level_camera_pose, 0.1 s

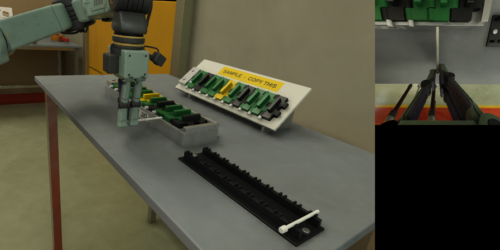R -110 215 609, 1 100 0, 59 0 -81, 7. Base. Camera 269, 4 34 94, 99 -11 0
R472554402501600500559500419007 B500500500

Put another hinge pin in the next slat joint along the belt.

R471554404500600500559500419000
